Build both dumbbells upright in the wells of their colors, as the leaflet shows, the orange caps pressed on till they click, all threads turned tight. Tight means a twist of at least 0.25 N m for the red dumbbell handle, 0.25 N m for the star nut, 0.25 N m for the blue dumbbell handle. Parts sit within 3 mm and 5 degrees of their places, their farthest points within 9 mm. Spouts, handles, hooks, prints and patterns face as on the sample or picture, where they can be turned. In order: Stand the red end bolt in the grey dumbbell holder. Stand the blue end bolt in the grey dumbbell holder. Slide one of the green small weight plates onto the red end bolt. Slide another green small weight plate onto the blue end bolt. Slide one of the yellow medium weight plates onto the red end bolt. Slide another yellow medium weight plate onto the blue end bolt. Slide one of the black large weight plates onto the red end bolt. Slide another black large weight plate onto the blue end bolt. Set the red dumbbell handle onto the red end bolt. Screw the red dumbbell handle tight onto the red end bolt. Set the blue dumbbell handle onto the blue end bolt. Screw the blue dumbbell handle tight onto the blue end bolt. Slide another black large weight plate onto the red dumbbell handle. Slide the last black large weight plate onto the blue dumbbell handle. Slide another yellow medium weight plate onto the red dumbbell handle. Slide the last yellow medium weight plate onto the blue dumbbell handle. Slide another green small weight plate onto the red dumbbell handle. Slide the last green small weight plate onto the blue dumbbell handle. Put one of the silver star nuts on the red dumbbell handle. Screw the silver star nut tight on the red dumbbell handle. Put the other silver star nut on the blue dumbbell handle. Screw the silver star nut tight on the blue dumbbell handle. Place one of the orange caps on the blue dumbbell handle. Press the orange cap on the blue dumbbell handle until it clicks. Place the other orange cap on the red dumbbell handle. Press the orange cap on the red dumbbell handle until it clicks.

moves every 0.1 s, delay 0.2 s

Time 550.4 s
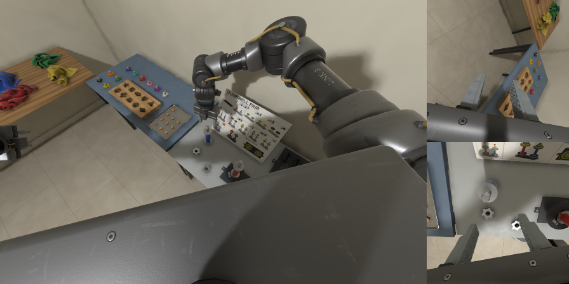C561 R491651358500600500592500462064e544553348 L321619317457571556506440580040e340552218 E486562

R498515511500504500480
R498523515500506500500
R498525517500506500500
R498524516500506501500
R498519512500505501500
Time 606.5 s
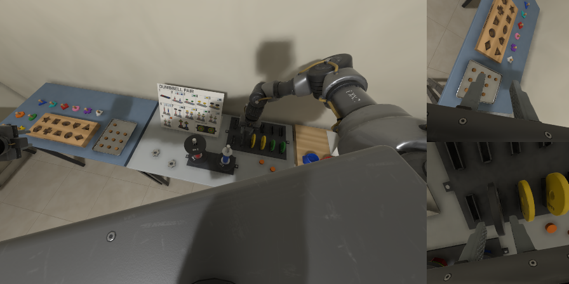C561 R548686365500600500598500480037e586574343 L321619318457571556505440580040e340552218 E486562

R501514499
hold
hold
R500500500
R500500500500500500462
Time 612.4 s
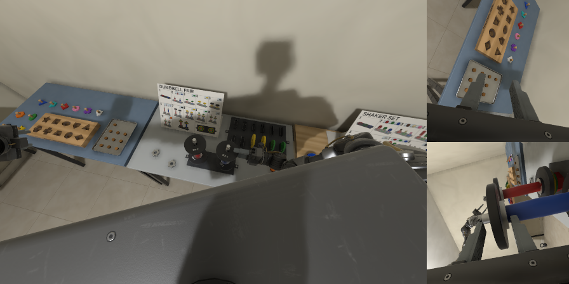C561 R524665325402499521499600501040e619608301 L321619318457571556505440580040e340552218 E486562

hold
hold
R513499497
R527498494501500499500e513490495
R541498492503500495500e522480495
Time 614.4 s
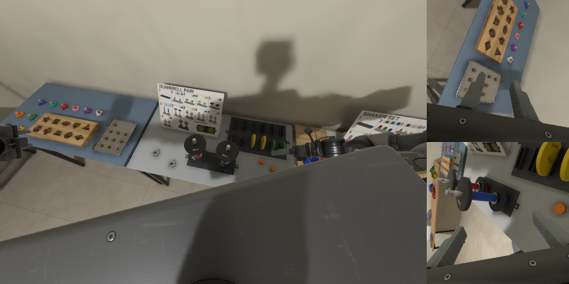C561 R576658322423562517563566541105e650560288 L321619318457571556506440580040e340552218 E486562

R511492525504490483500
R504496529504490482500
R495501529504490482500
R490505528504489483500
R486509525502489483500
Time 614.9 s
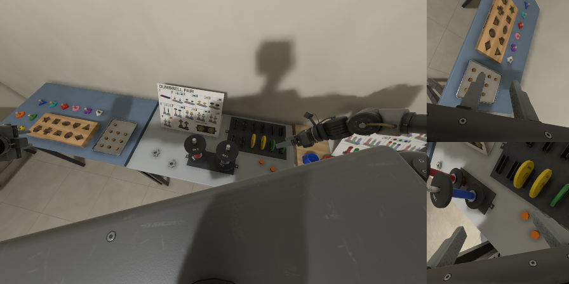C561 R582655335445583512571539558105e649555289 L321619318457571556506440580040e340552218 E486562

R485511524502489483500
R484513523502488483500
R484515520501488483500
R484516519500488483500e462506549
R484518517500488483500
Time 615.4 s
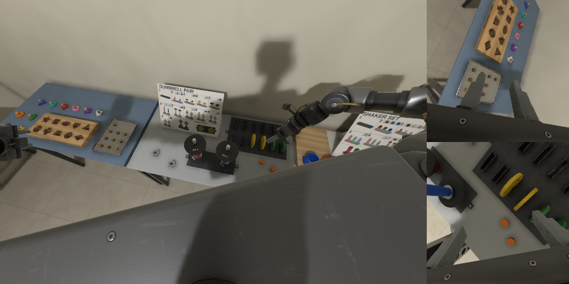C561 R574660347469595507566516574105e637560311 L321619317457571556505440580040e340552218 E486562

R485519517499487484500
R485521515498487484500
R486521514498488484500
R487523513497487484500
R489524512496487484500
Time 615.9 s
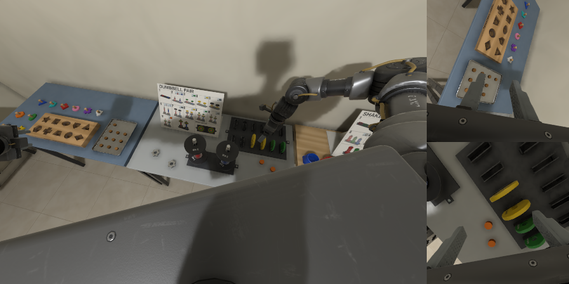C561 R568669354493600501552503585105e620563328 L321619317457571556505440580040e340552218 E486562

R491526512496487484500
R493527510495488485500
R496528509495488485500
R499529506494489486500
R500527505495490488500
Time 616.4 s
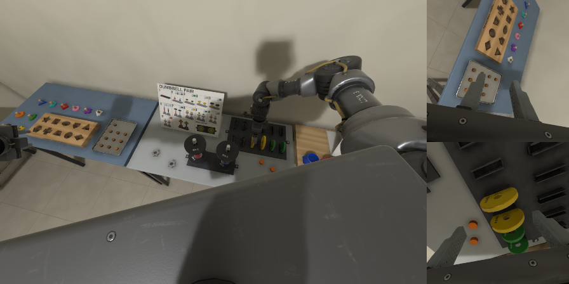C561 R563682360520598495532498595105e591572342 L321619317457571556505440580040e341552218 E486562

R501517502497494493500
R501506501
hold
hold
hold
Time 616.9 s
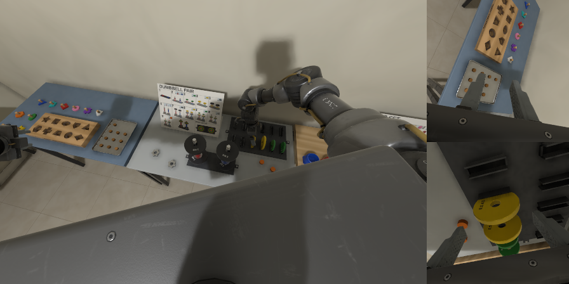C561 R563691362534594493521500598105e573581343 L321619317457571556505440580040e341552218 E486562

R499507500
R499514500500499501500
R499521499
R500523500
R500526500e490523490
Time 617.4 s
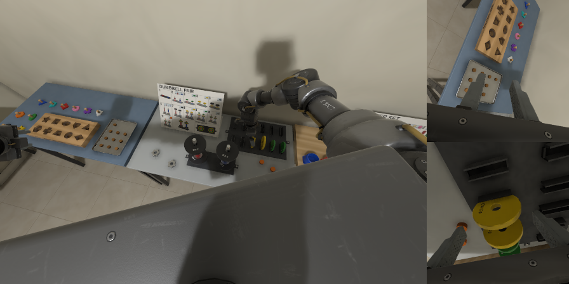C561 R563694362533594493521500598105e572582343 L321619317457571556505440580040e341552218 E486562

R500525500e491524489
R500520499e491519491
R500514500e492511495
R500507500
hold
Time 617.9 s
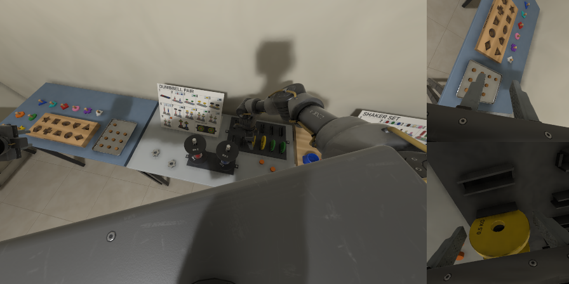C561 R563706362533594493520500598105e566594338 L321619317457571556505440580040e340552218 E486562

hold
R500500500500500500460
R500500500500500500460
R500500500500500500460
hold
R500500500500500500460
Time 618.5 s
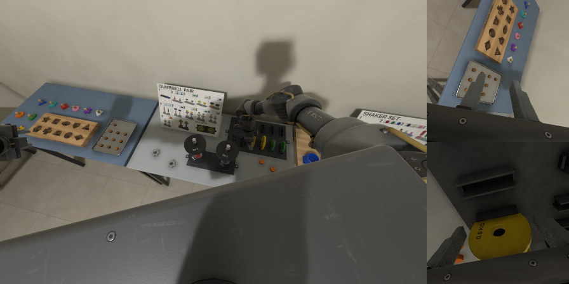C561 R562707362533594493520500598097e565594338 L321619318457571556506440580040e340552218 E486562

R500500500500500500490
R500500500500500500490
R500500500500500500490
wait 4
R500487500
R500473500
R500458501501500501500
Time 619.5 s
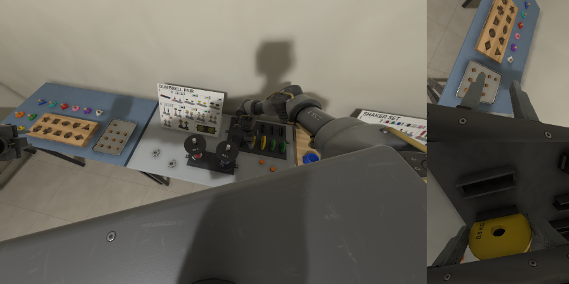C561 R562706361533594493520500598090e566593338 L321619317457571556505440580040e340552218 E486562

R498450499501499503500
R495449499501496508500
R490452498502494513500
R485456497502492516500
R479458495502491517500
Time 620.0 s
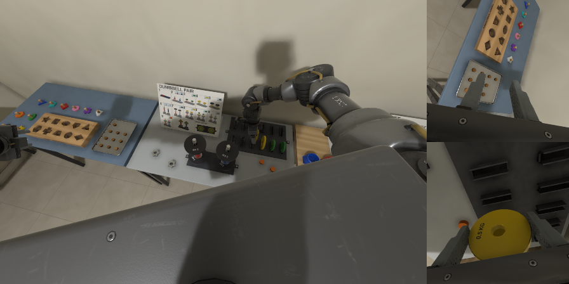C561 R561686361526597496517500599090e579579343 L321619317457571556505440580040e340552218 E486562

R474462494501491518500
R470464492501491518500
R467466492500491518500
R464468491500491518500
R463472489499492517500
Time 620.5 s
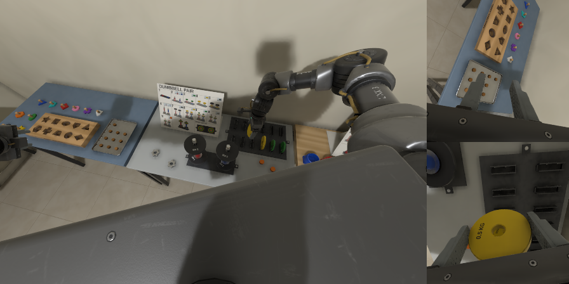C561 R549667359496600501502499600090e599565340 L321619317457571556506440580040e340552218 E486562

R461473489499491518500
R459474489498491518500
R459476488498491518500
R457478486497491518500e499502500
R458480486497491517500e497503501
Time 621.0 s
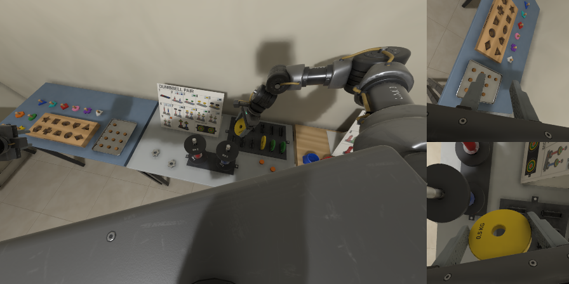C561 R528652353464593495485500599090e606562337 L321619317457571556506440580040e340552218 E486562

R456481486496491517500e494506502
R456483486496491518500e492511502
R457484486495492517500e489512503
R457485485494492517500e486514504
R456487485494491517500e481517505
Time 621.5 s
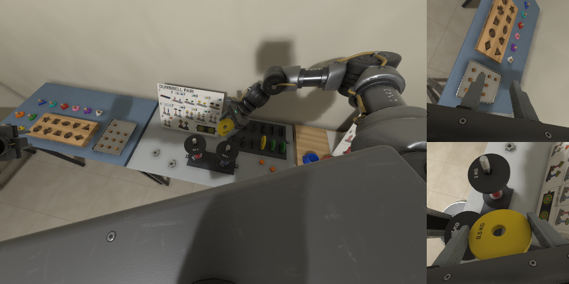C561 R509645346442580483471499596090e604565338 L321619317457571556505440580040e340552218 E486562

R456490485494491517500e479520504
R456493486493491517500e475522504
R458497486493492516500e473524503
R459503485492492516500e468528502
R463510486492492516500e466530499
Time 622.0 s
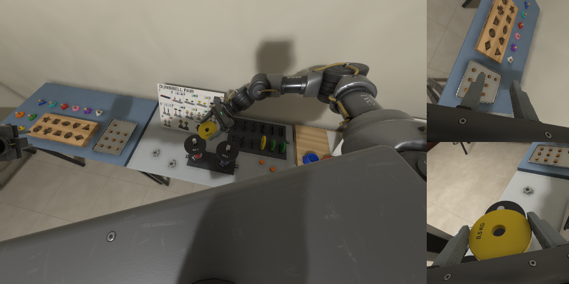C561 R485640338425555463456500590090e591576340 L321619317457571556505440580040e340552218 E486562

R473518489493493514500
R484521493494494511500
R494515497
R499505499499499502500
hold
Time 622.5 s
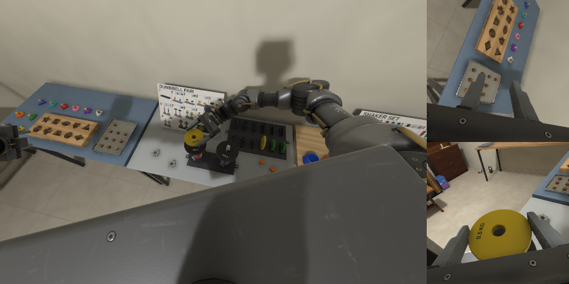C561 R473648333421534449446500584090e578589339 L321619317457571556505440580040e341552218 E486562

hold
hold
R500499499499500501500
R500501499
R501504499
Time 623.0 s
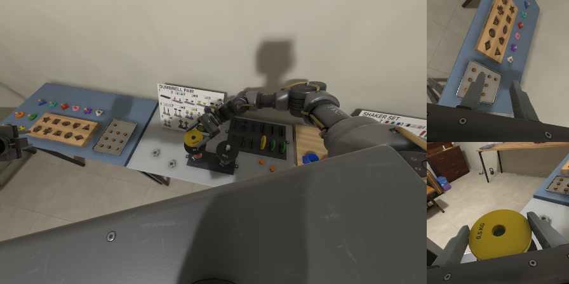C561 R473648333421534449446499584090e577589339 L321619317457571556505440580040e340552218 E486562

R501507499
R501514499
R500521500
R500525500
R500524500
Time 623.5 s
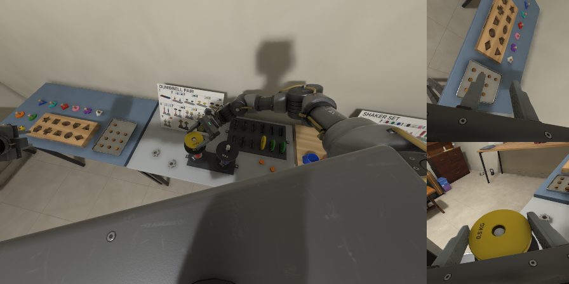C561 R473654333421533449446499584090e575592338 L321619317457571556505440580040e340552218 E486562

R501516500
R501509499500500500514
R500503499
hold
hold
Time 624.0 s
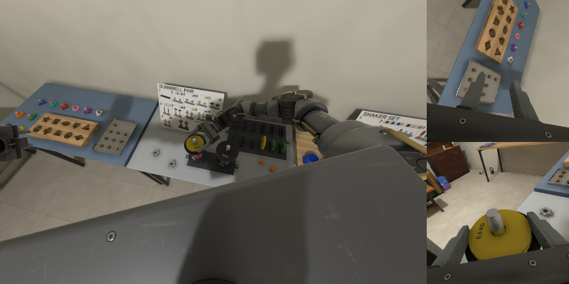C561 R472661333421533449446500584098e571596336 L321619317457571556505440580040e340552218 E486562

hold
hold
hold
R507489503
R513478507500501498500
R522471513501503493500
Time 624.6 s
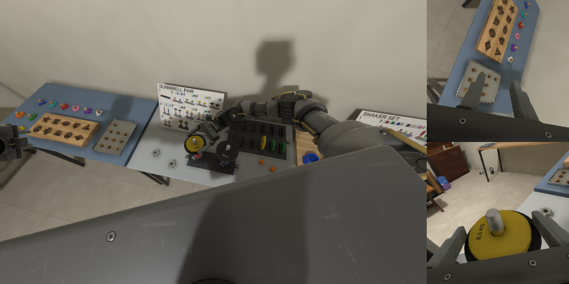C561 R473660333421533449446500584104e572595336 L321619317457571556505440580040e341552218 E486562

R529471514502506487500
R537473516503507483500
R542478515503507482503
R546485515503507482500
R548492514503508482500
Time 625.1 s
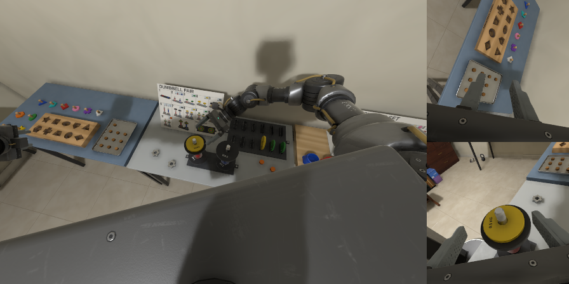C561 R489647341426552458455507589104e590579340 L321619318457571556506440580040e340552218 E486562

R551498514503508482500
R552503514503508482500
R552508513503507482500
R552511512503507482500
R551515511503507482500
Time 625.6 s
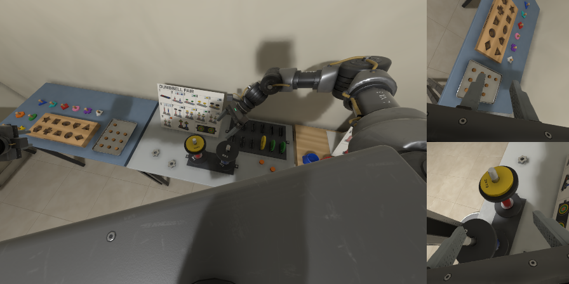C561 R511646347438573470470513594107e602568338 L321619318457571556506440580040e340552218 E486562

R550519510503508482500
R549523509503508482500
R549525509503508481500
R547527508503507481500
R546529507503507482500
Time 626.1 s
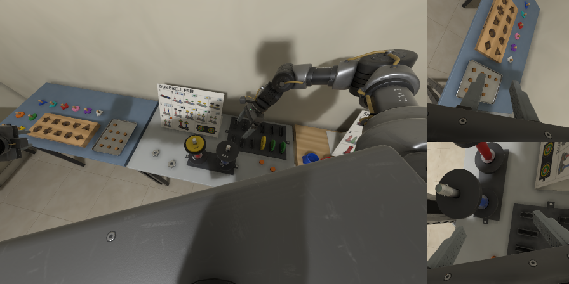C561 R537655353461590481487515598107e609563336 L321619318457571556505440580040e340552218 E486562

R544532506504508482500e496504502
R543533506504508481500
R542534505504508481500
R541536504503508482500
R538537504503508482500
